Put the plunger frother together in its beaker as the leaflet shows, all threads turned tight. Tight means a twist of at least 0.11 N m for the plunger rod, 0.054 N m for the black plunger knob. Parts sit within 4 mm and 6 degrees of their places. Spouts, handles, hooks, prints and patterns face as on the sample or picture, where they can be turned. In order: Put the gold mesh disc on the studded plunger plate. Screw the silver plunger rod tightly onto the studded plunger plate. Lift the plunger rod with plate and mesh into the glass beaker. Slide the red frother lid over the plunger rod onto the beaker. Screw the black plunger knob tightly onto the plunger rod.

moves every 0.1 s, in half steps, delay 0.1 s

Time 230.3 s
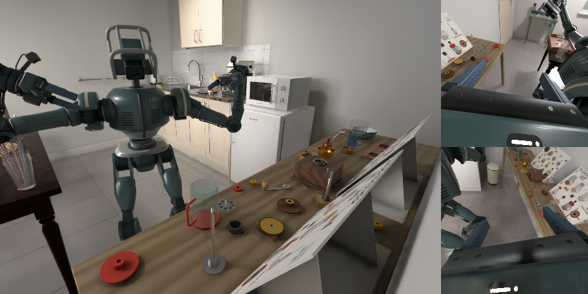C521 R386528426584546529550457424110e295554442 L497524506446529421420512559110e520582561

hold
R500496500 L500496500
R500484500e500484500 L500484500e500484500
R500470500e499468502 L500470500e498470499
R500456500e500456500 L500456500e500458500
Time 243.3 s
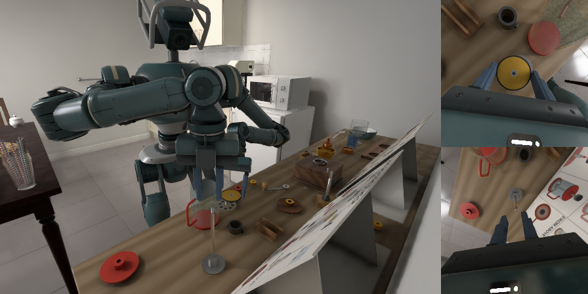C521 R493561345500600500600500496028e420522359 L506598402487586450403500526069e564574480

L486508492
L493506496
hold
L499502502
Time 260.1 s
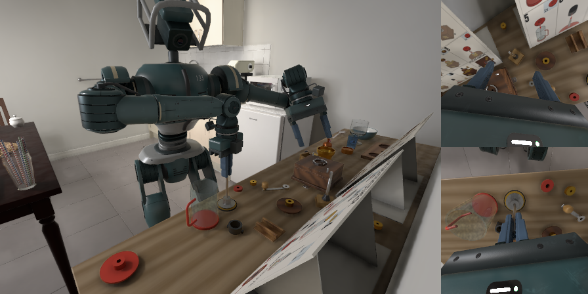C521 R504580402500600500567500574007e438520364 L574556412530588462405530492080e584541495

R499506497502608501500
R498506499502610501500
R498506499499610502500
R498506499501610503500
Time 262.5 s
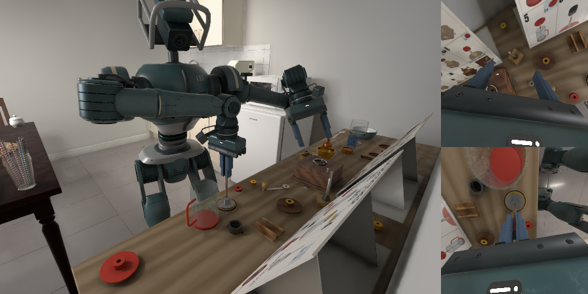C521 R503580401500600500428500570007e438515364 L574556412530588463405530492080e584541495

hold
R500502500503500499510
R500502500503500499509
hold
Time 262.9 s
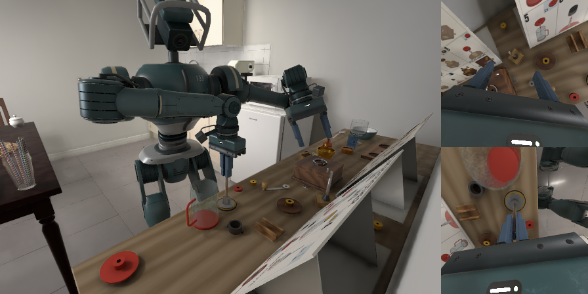C521 R503580401499600500430500572009e439515364 L574556412530588463405530492080e584541495

hold
R500500500500498500500
R500500500498464499500
R500500500498422499500
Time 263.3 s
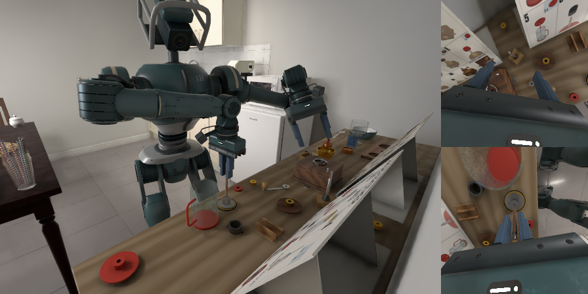C521 R504581401500600500427500569016e438515364 L574556412530588463405530492080e584541495

R500500500500400500500
R500500500500394500500
R500500500500392500500
R500500500498392499500e502500501
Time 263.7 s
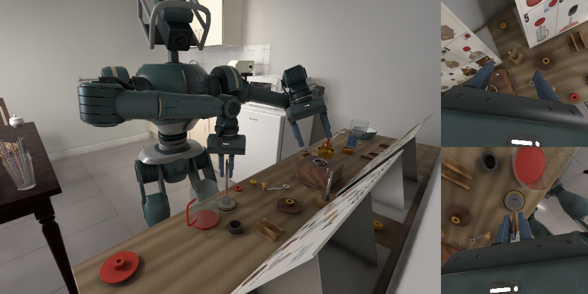C521 R503581401500600500400500501016e438517364 L574556412530588463405530492080e584541495

R501500498499394497500
R500500500501394498500
R500500500500394500500
R500500500498394499500
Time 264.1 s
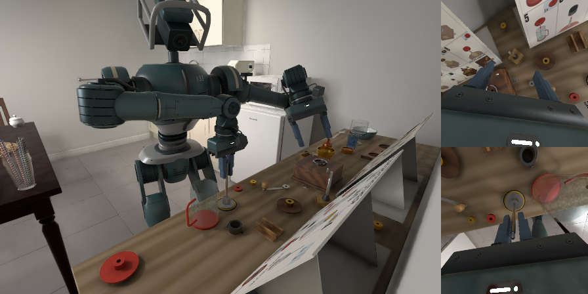C521 R503581401500600501430500428016e438517364 L574556412530588463405530492080e584541495

R500500500498394499500
R500500500500394500500
R500500500500392500500
R500500500500394500500
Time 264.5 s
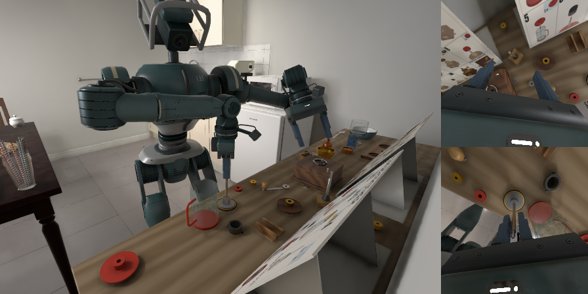C521 R504580401500600500503500400016e438518364 L574556412530588463405530492080e584541495

R500500500498394499500
R500500500499394497500
R500498500500392500500
R500498500500394500500e503498502
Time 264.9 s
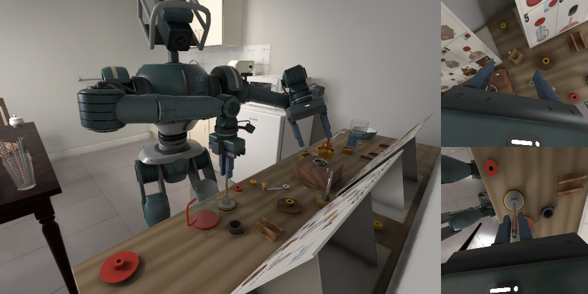C521 R503580401500600500574500433016e438519364 L574556412530588463405530492080e584541495

R502500501500394500500
R500500500500392500500
R500500500500394500500
R500500500498394499500
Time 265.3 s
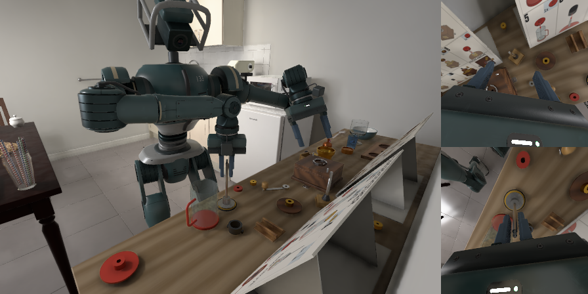C521 R504580401500600500600500507016e438519364 L574556412530588463405530492080e584541495

R500500500499394497500
R500500500500394500500
R498500499500428500500
R500500500500472500500
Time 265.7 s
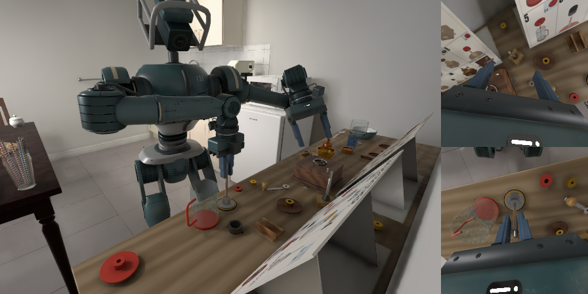C521 R504580401500600500567500574016e438520364 L574556412530588463405530492080e584541495

hold
R500502500500500500484
hold
R500500500
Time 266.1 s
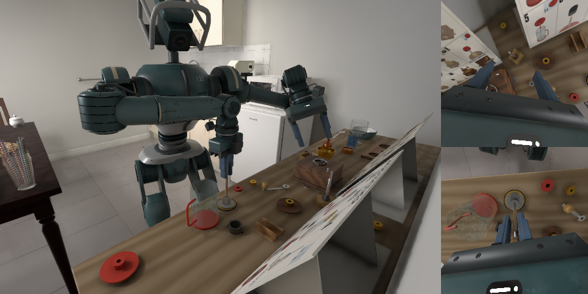C521 R504580401500600500563500578011e438520364 L574556412530588463405530492080e584541495

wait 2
R500502500
R500504500500502500500
R500504500500536500500
R500504500502578501500e502496501
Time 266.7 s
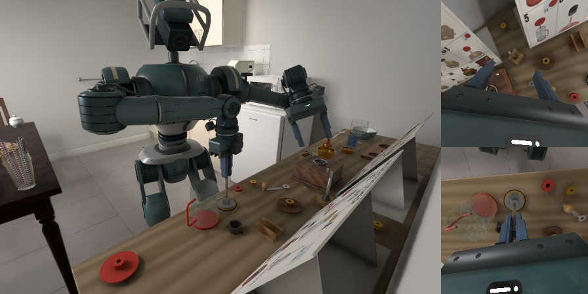C521 R504580401500600500563500578007e438520364 L574556412530588462405530492080e584541495

R500504500502602501500
R498504499500608500500
R498504499500608500500
R498504499502608501500
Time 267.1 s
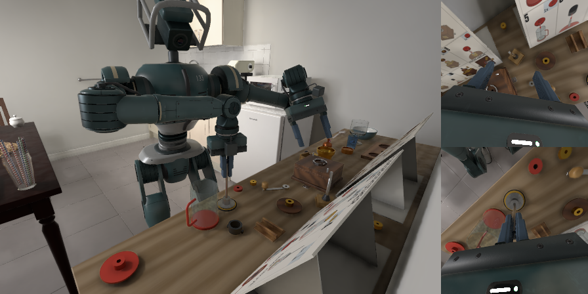C521 R504580401500600500598500521007e438520364 L574556412530588462405530492080e584541495

R500504500502610501500
R500504500502610501500
R499504502502608501500e502496501
R499504502502608501500
